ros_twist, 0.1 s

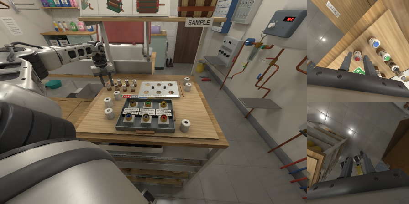R 405 -276 145, 0 0 -100, -24 -97 0, 32. L 374 621 57, 0 0 -100, 93 -36 0, 35. Base. Head 38 41. Camera 107 52 399, 59 46 -66, 61 -79 0

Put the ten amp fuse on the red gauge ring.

right_twist: {linear: {x: 0.000, y: 0.000, z: 0.000}, angular: {x: 0.00, y: 0.00, z: 0.00}}
right_gripper: {position: 0.032}
left_twist: {linear: {x: -0.002, y: 0.000, z: -0.007}, angular: {x: 0.00, y: 0.00, z: 0.00}}
left_gripper: {position: 0.035}
cmd_vel: {linear: {x: 0.000, y: 0.000}, angular: {z: 0.00}}
head: {pan: 0.00, tilt: 0.00}
